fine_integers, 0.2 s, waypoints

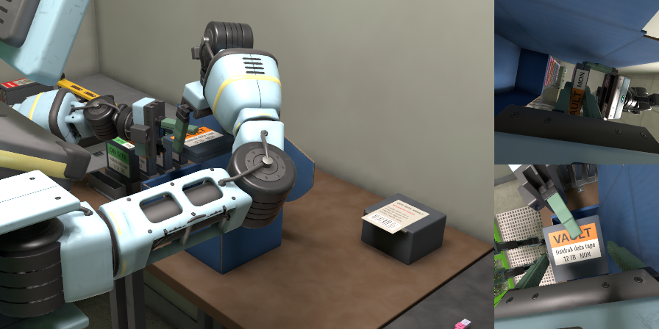R 544 29 219, -1 33 -94, 100 3 1, 110. L 548 73 201, 38 -93 0, 0 1 100, 21. Base. Camera -198 -926 733, 60 67 -43, 75 -66 2
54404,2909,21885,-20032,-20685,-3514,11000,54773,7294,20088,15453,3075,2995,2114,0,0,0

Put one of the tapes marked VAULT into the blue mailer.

54313,3335,20761,-20015,-20693,-3526,11000,54757,7276,20145,15423,3074,2993,0,1,-11,-1
